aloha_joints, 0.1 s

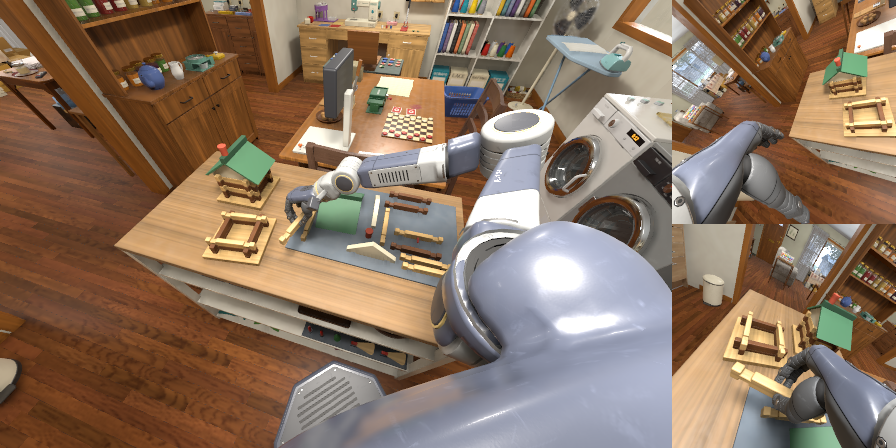R joints 51 93 -113 94 96 -22 10, 533 -138 127, -1 22 -97, 85 52 11, 11, tips 15 33 124, 24 60 125, 6 59 125, -10 42 56, -22 41 51. L joints 61 94 -41 97 78 -107 30, 466 306 427, 0 0 -100, -100 0 0, 96, tips 15 12 123, 21 -106 124, 4 -106 125, -13 -107 122, -28 -104 102. Torso joints 631. Base. Head -28 51. Camera 101 -35 647, 55 -30 -78, -47 -88 0
[1.065, 1.644, -0.720, 1.697, 1.364, -1.869, 0.520, 1.00, 0.015, 0.012, 0.123, 0.021, -0.106, 0.124, 0.004, -0.106, 0.125, -0.013, -0.107, 0.122, -0.028, -0.104, 0.102, 0.895, 1.622, -1.980, 1.644, 1.669, -0.377, 0.178, 0.12, 0.015, 0.033, 0.124, 0.024, 0.060, 0.125, 0.006, 0.059, 0.125, -0.010, 0.042, 0.056, -0.022, 0.041, 0.051, 0.631, 0.000, 0.000, 0.000, -0.493, 0.895]

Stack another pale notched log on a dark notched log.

[1.065, 1.647, -0.719, 1.694, 1.366, -1.870, 0.519, 1.00, 0.015, 0.012, 0.123, 0.021, -0.106, 0.124, 0.004, -0.106, 0.125, -0.013, -0.107, 0.122, -0.028, -0.104, 0.102, 0.757, 1.515, -1.854, 1.456, 1.844, -0.534, -0.137, 0.00, 0.016, 0.049, 0.119, 0.022, 0.054, 0.123, 0.006, 0.053, 0.122, -0.010, 0.042, 0.057, -0.021, 0.041, 0.051, 0.630, 0.000, 0.000, 0.000, -0.491, 0.893]
